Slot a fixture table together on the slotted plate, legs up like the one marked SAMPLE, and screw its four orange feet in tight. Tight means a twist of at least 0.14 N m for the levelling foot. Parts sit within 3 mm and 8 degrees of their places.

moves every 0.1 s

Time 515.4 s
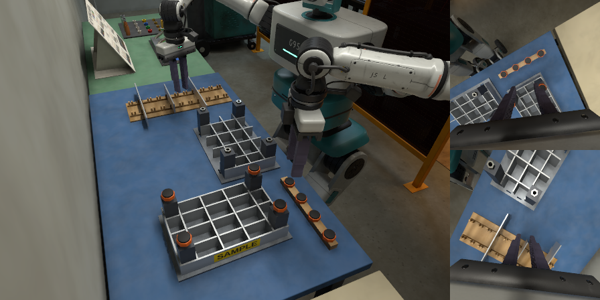C540 R464644503503600496425500433023e485572577 L547629382500600501502501400048e620569366

R469502545502519502500
R469504545502518502500
R472514541503516501500e509510517
R478528533503514501500
R486537521502509501500e501518508
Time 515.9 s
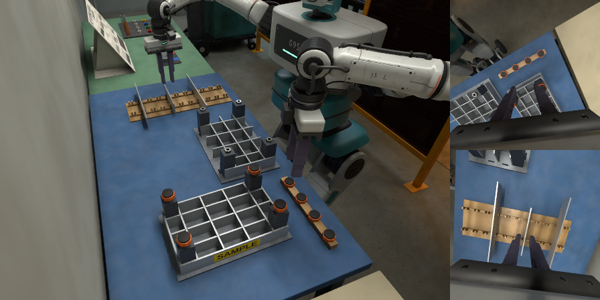C540 R449651525500600499408500461023e490579589 L547629382500600501502501400048e620569366

R494539509e498518504
R498533502
R500522499500500501500
R500512499
R500506500
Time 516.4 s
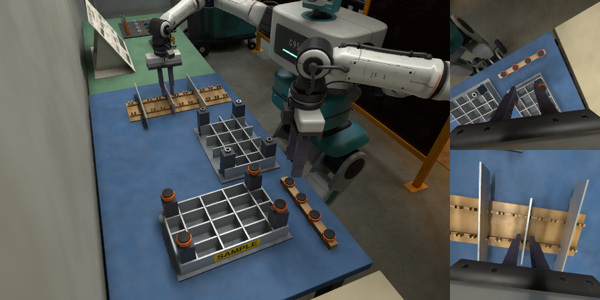C540 R447666528499600500407500464023e489585589 L547629382500600501502501400048e620569366

hold
R500501500
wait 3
R500500500500500500476
hold
hold
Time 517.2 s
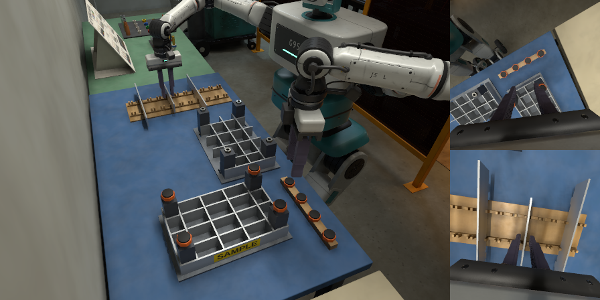C540 R447667528499600500407499464023e489586589 L547629382500600501502501400048e620569366

hold
hold
hold
R500492499
R500478499
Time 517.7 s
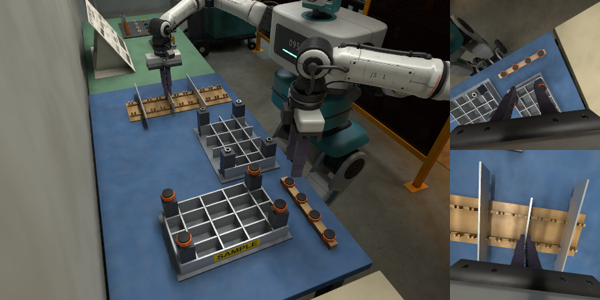C540 R447666528499600500407499464003e489585589 L547629382500600501502501400048e620569366

R506469494500494500500
R517468485500484500500
R526476478500476500500
R530487474500473500500e496490491
R531495473500472499500e495490490
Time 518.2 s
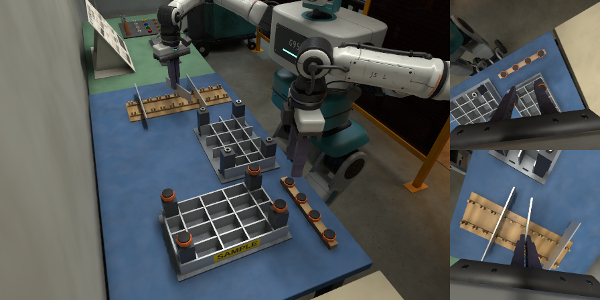C540 R459652518499600500427499432003e489581588 L547629382500600501502501400048e620569366

R531499473500471499500e493492487
R531499473500471500500e492493485
R531499473500471500500e492492484
R531500473500471499500e491492481
R531500473499471499500e491493479
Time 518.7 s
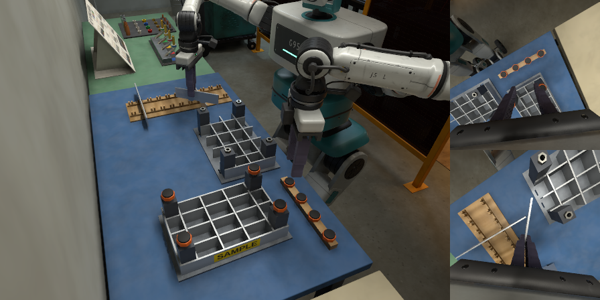C540 R476652503499600500475500403003e484576578 L547629382500600501502501400048e620569366

R531499473499471499500e491492476
R531499473500471499500
R531502473500471500500
R531507473499472500500
R525515479499478499500
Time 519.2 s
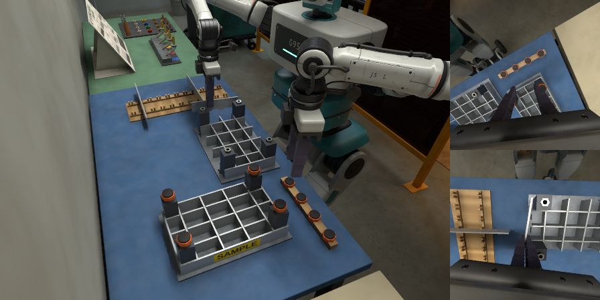C540 R493655488499600499529500404003e479573562 L547629382500600501502501400048e620569366

R513525489500488499500
R505527496500496499500e495509490
R501519499e498505495
R500510500
R500505500
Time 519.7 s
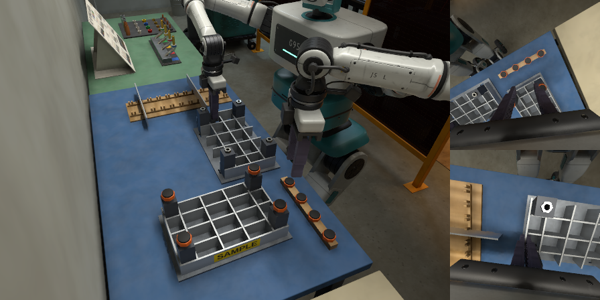C540 R496665486500600499536499407003e476577556 L547629382500600501502501400048e620569366

R500503501
hold
hold
hold
R501500498500499500500
R501501497
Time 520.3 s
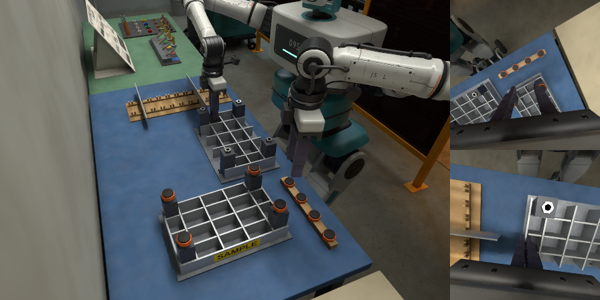C540 R496666486500600499536499407003e476577556 L547629382500600501502501400048e620569366

R501501497501499500500
R501501498
R500503499500500500500
R500505500
R500505501
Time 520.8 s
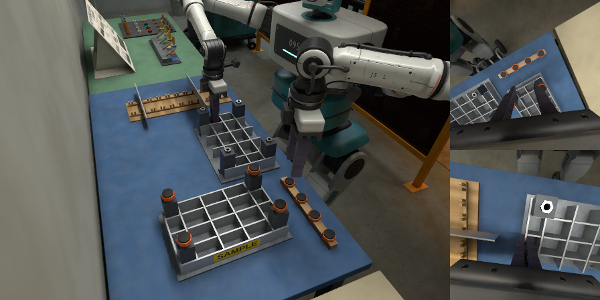C540 R496668485500600500537500407003e476578554 L547629382500600501502501400048e620569366

R500504500
R500503500
hold
hold
R500502500500500500520
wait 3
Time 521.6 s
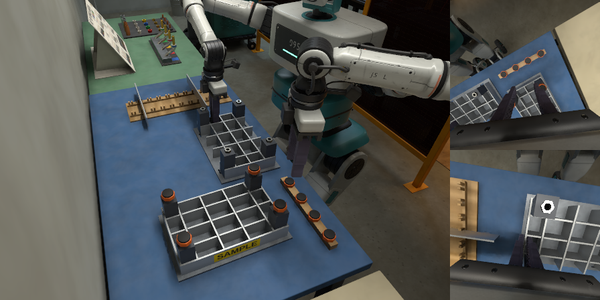C540 R496669485500600500537500407020e475578554 L547629382500600501502501400048e620569366

hold
hold
R500492501
R500480501
R497472508500507500500
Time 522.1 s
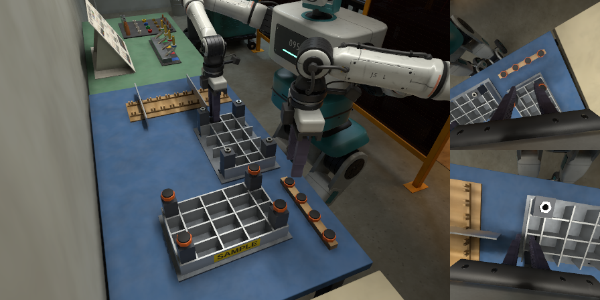C540 R496663486500600500536500407023e476577555 L547629382500600501502501400048e620569366

R491471521500520500500
R486478533500531500500e514493542
R483489541500538499500e517501548
R482497544500540499500
R482500545500541500500
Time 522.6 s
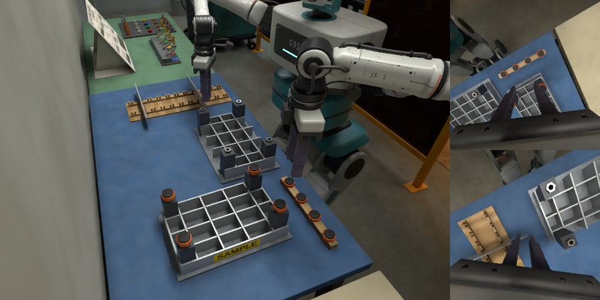C540 R488655503500600499479499402023e484577578 L547629382500600501502501400048e620569366

R481501545501542500500
R481500545501542500500
R481501545501541500500
R481503544501541500500
R484510536501533500500
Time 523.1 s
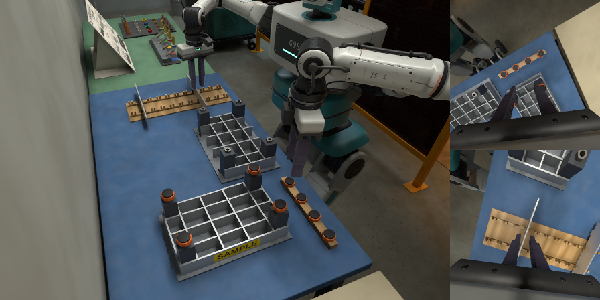C540 R478656528500600499415500447023e499590601 L547629382500600501502501400048e620569366

R490520521501519501500
R495524509502508501500
R498519503
R499511501
R500506500500500500500
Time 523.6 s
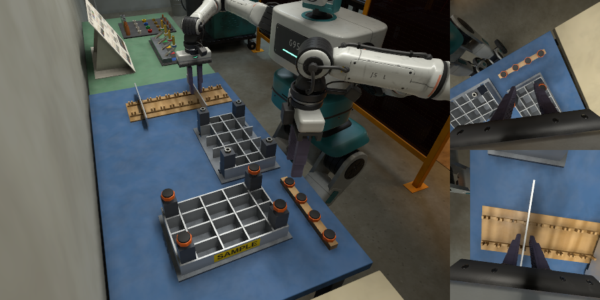C540 R475666534500600500407500464023e502594604 L547629382500600501502501400048e620569366

R500503500
R500501500
hold
hold
R500500500500500500476
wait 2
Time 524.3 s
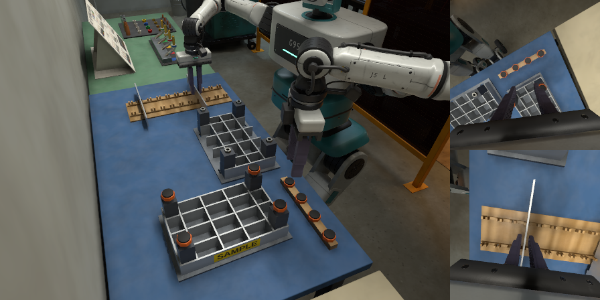C540 R475667534500600500407500464007e502594604 L547629382500600501502501400048e620569366

hold
hold
hold
R500492500
R500477500
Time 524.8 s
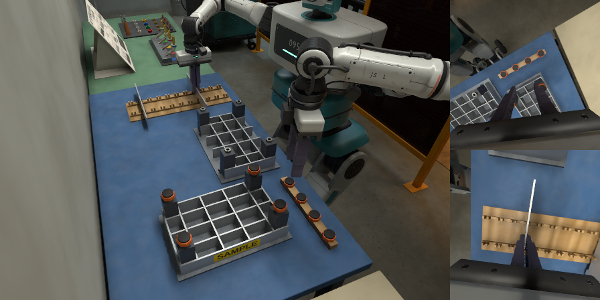C540 R475664534500600500407500464004e502594604 L546629382500600501502501400048e620569366

R499462499
R500452499
R501450492
R504456479
R506467465e477469473
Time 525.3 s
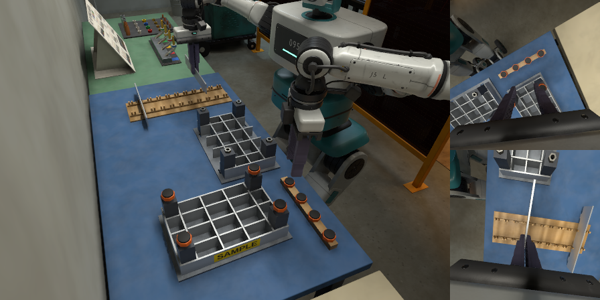C540 R476640528500600500407500464004e499587600 L547629382500600501502501400048e620569366

R508479455e476466468
R509488450e475470461
R509495449e477474458
R509498448e480476455
R509499447e483480453
